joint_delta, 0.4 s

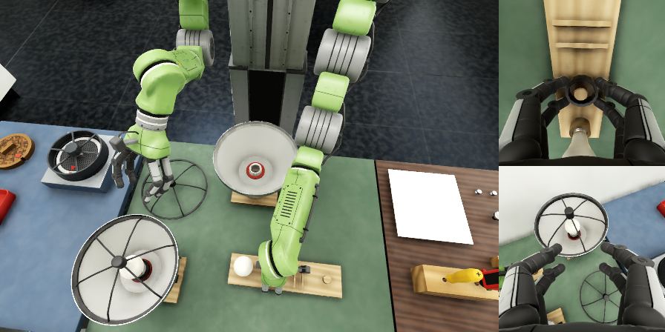R joints -4 -53 79 99 131 104 -102, 479 -245 340, 62 -25 -74, -38 -93 0, 57, tips 18 -37 146, 18 36 147, -18 36 147, -18 -36 147. L joints -13 29 13 38 151 95 -16, 584 81 28, 0 0 -100, 100 0 0, 38, tips 19 27 147, 18 -27 147, -18 -27 147, -18 27 147. Torso joints 813. Base. Camera 697 40 890, -48 -7 -88, -12 99 -2

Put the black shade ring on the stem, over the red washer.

R500499500501500500500501t500499500i500500500m500500500r500500500 L500472536527479547482481t500486496i500519494m500521493r500479493 B500500500
